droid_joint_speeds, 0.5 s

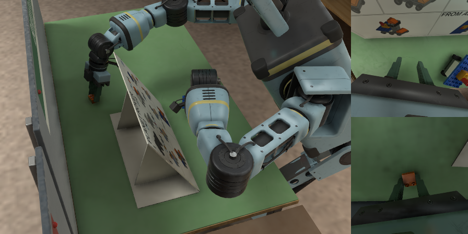R joints 123 14 -104 50 -82 64 3, 725 -131 21, 23 14 -96, -53 85 -1, 31. L joints 125 45 -87 136 -86 91 -89, 357 157 92, -1 -1 -100, -1 -100 1, 41. Torso joints 307. Base. Camera 495 1019 981, -5 -73 -69, -100 6 1

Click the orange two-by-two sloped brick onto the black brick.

[0.09, 0.08, 0.02, 0.16, 0.01, 0.07, -0.01, 0.99, 0.00, 0.00, 0.00, 0.00, 0.00, 0.00, 0.00, 0.62, 0.000, 0.000, 0.000, 0.000]
